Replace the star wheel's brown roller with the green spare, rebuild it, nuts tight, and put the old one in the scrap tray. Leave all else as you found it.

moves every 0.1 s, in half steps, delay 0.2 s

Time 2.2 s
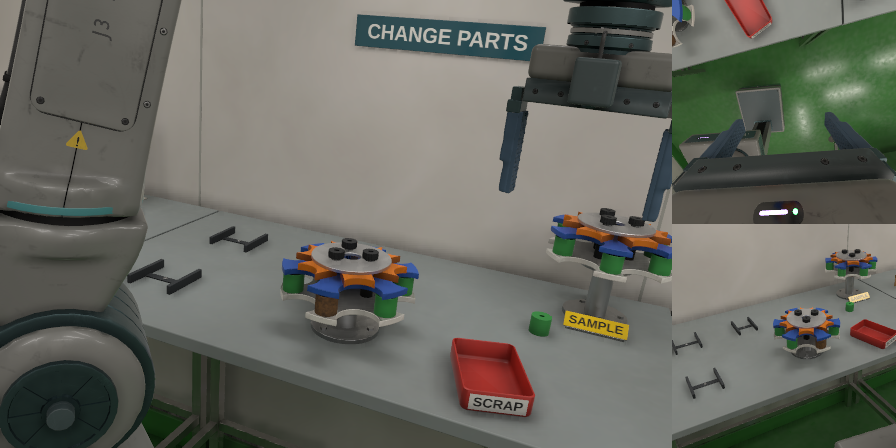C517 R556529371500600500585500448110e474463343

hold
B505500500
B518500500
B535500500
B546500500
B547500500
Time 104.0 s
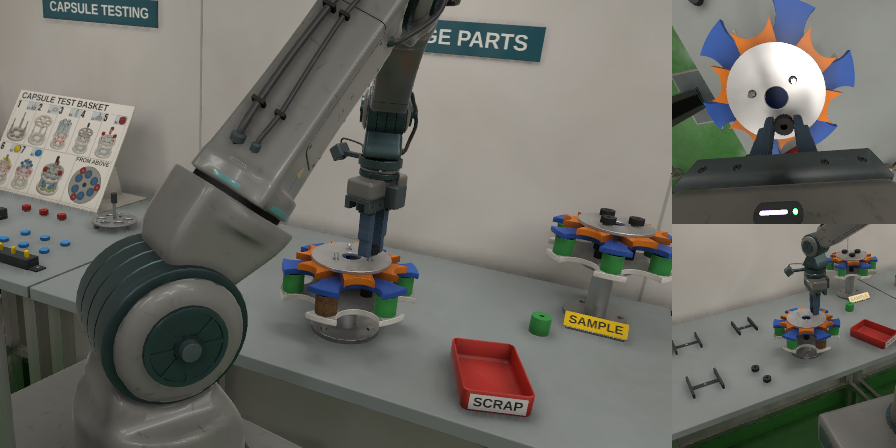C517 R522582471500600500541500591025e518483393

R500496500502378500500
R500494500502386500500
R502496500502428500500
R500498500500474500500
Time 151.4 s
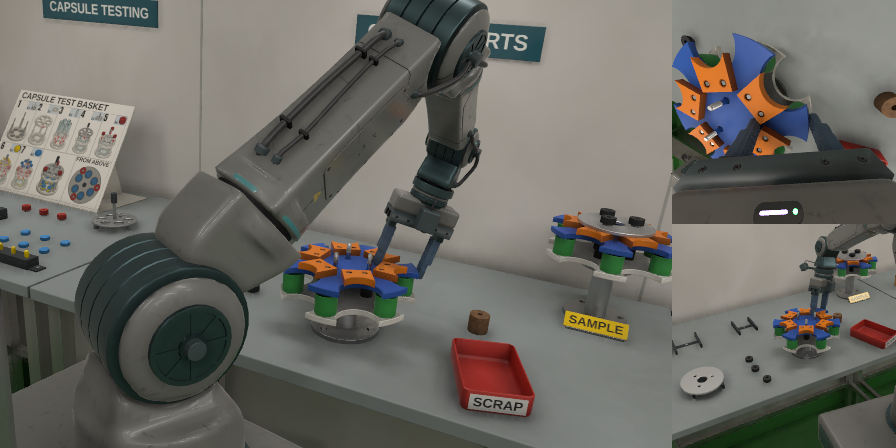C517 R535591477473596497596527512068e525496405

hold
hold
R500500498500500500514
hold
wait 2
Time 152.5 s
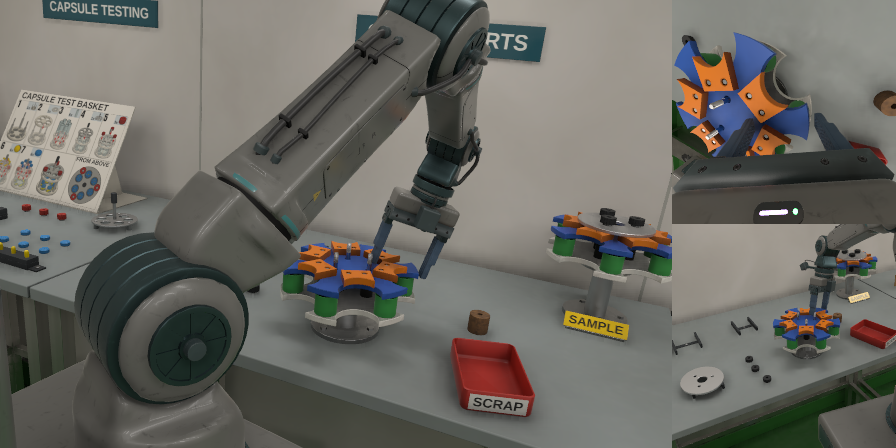C517 R535589477473596496596527511082e524495404

R480438508500500498500
R452448516500500496500
R418466527500498494500
R396482537500500492500
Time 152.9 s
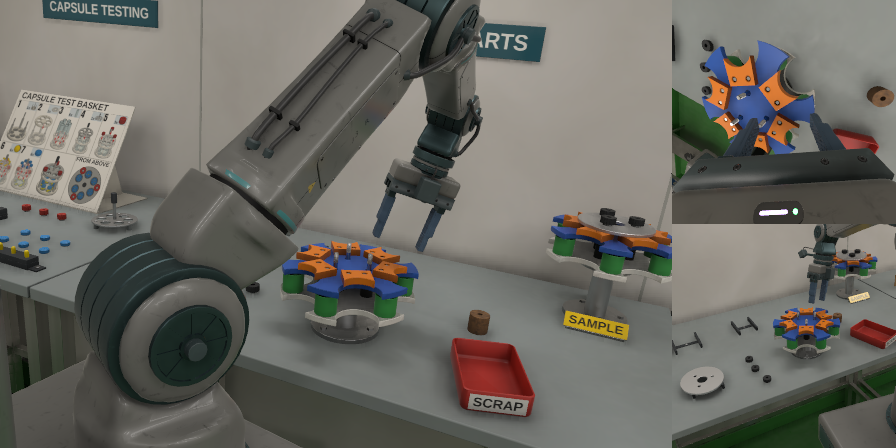C517 R530576479474597497596526511070e519490402

R384496541502500492500
R380504541502500492500
R380508539502500492500
R380514541500500492500
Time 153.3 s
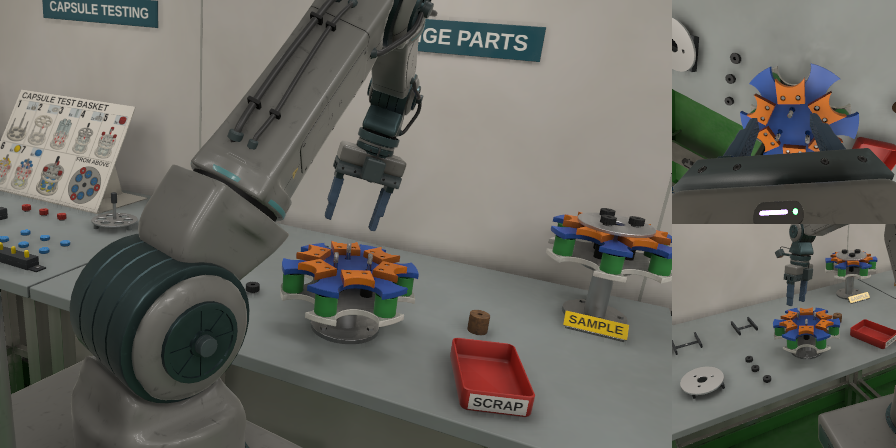C517 R507574487480598498597520512070e508486407

R382520541500500492500
R382522541502500492500
R384526539502500492500e450520546
R384530539502500492500
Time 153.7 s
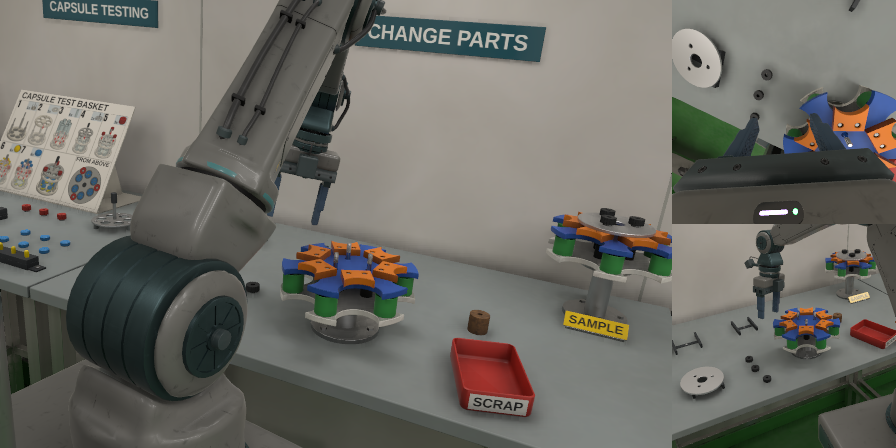C517 R482578496487599498598514512070e495487416

R386536539500500492500
R386540539500500492500
R390548537502502492500
R396558535502502492500
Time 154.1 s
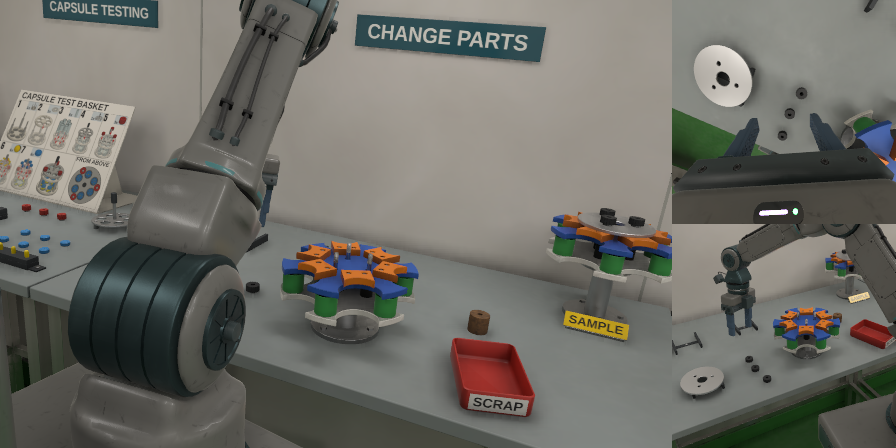C517 R460584503492600498599508512070e486492424

R410566531502500494500
R428574526502500494500
R456564516502500494500
R480546506
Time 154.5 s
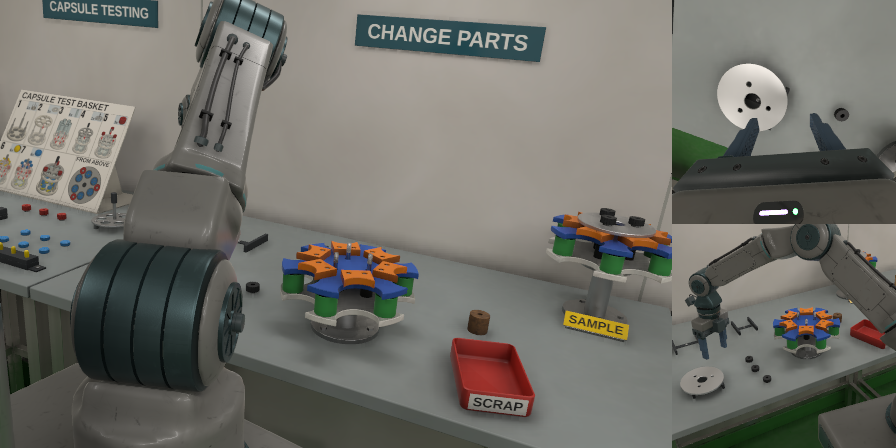C517 R438599511498600499599502511070e469505437

R496522502
hold
hold
R500500498
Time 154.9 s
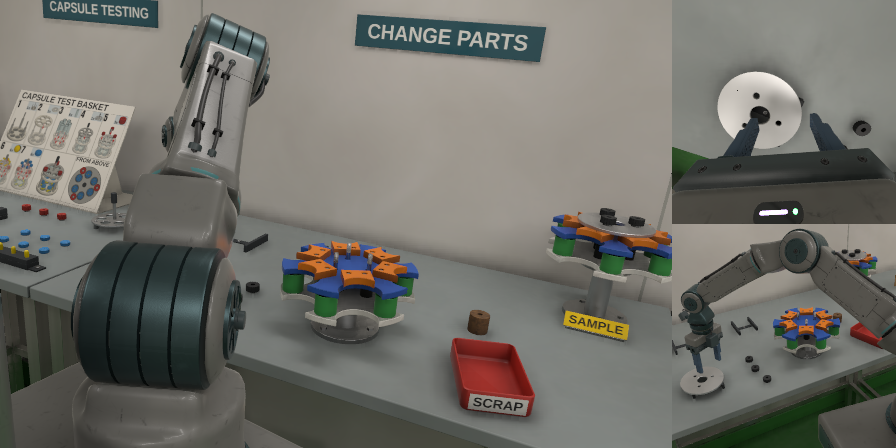C517 R435605512500600500599500512070e466509439

hold
R500514500
R500528500
R500540500
R502538500500498500500
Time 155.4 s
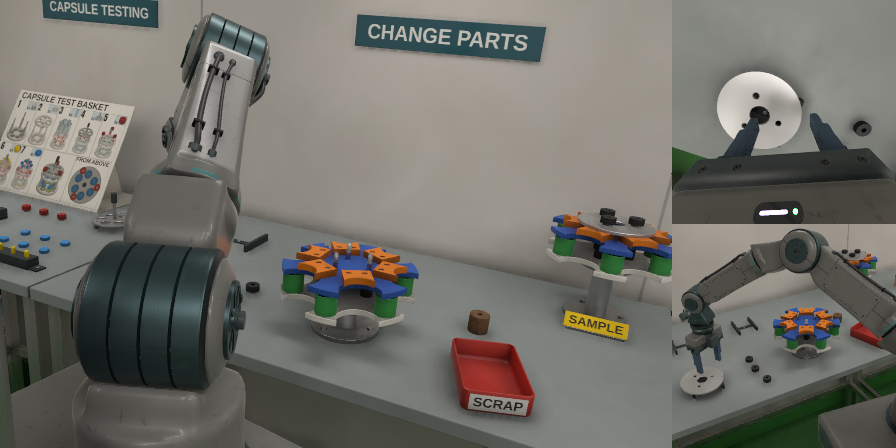C517 R435607512500600500599500512070e466511440

R502526500
hold
R500500500
R500500500500500500460
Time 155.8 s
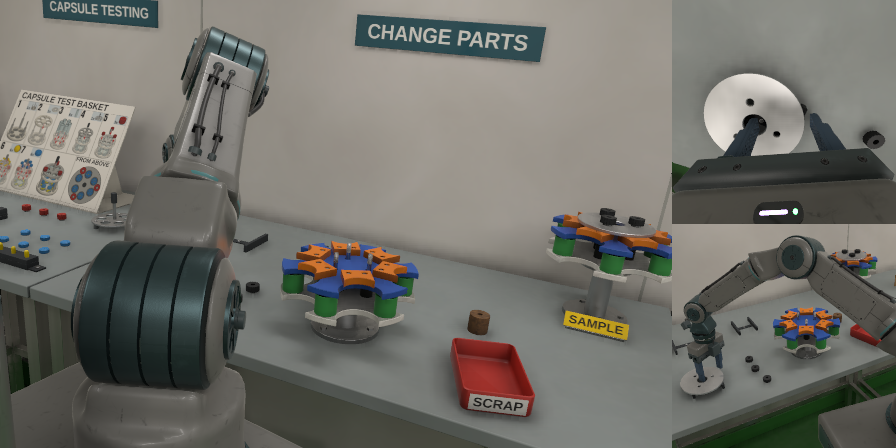C517 R435614512500600500599500513070e466513441

R500500500500500500460
R494500500500500500460
R494500498500500500490
R496500500500500502490
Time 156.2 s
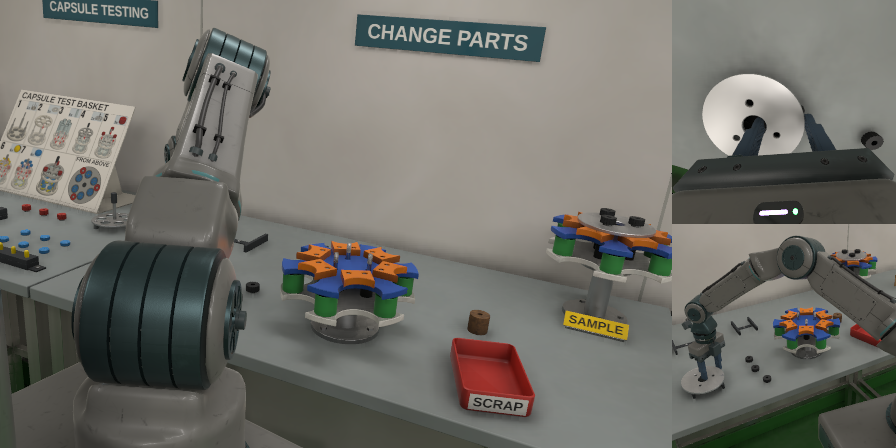C517 R436614512500600500599500512054e466513441

R494500500500498502490
hold
hold
R494500500500500502500
hold
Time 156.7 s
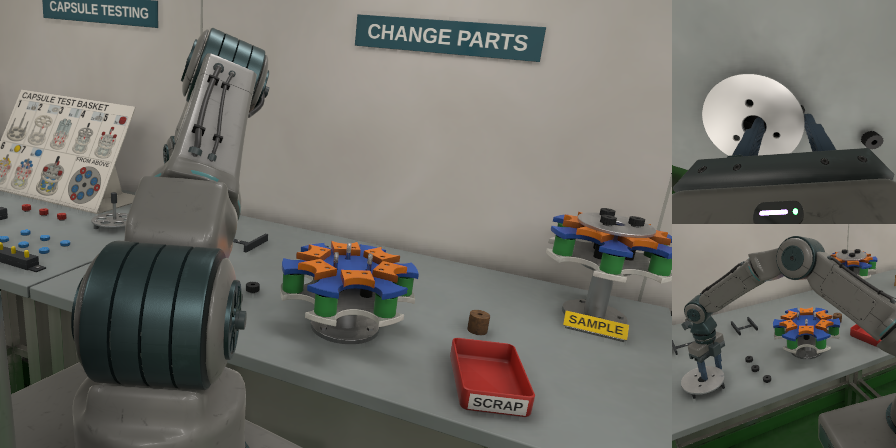C517 R436614512501600500599499512054e466514441

hold
R494482500
R496460500
R508432496
R528414488
R554408478e542438460
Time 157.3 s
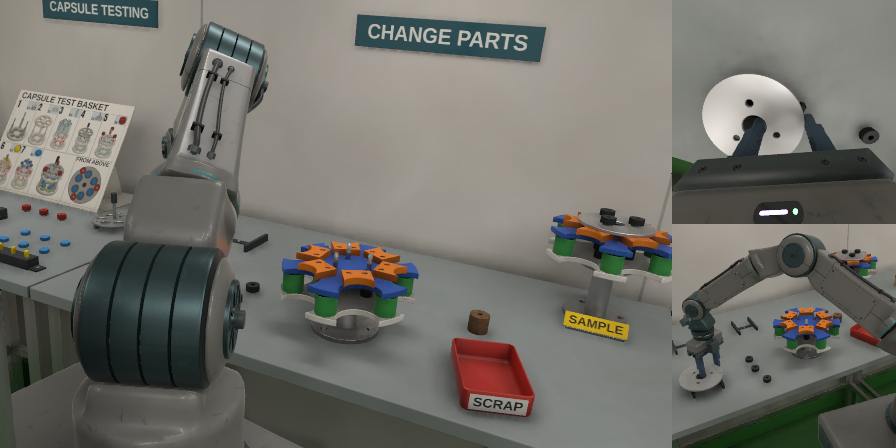C517 R436607512500600500599500513054e466509439

R578412470e554434452
R596424463500500500500e558434446
R602434459
R606446457
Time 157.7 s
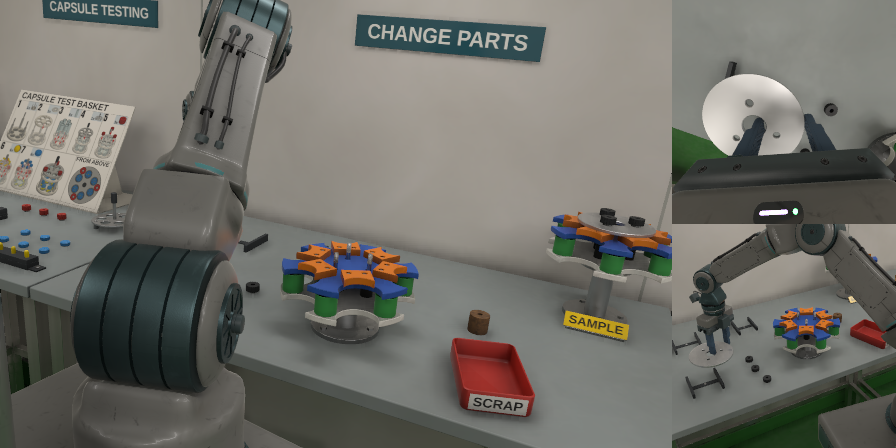C517 R451589506500600500599500512054e476496429

R608454457
R610460455
R612466455
R614470455
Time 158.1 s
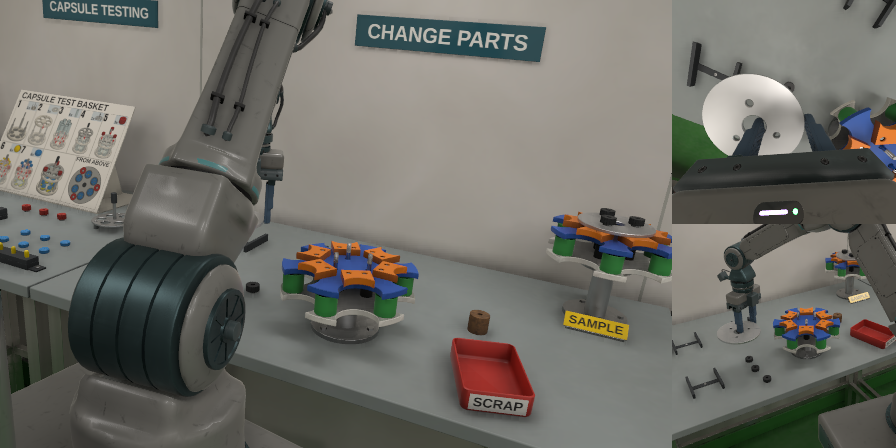C517 R471580498500600500599500512054e485487420

R616476455
R616482453
R616486453
R616494453
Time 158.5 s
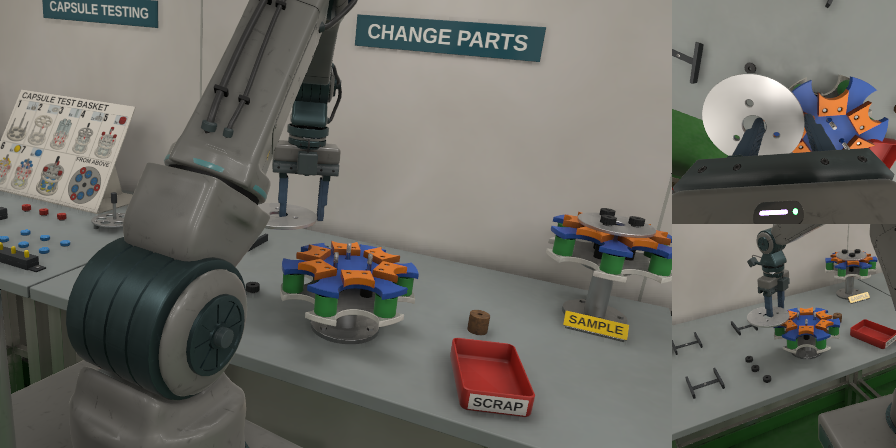C517 R498574487500600500599500512054e495480406

R610504457
R588518465
R562530474
R532532486
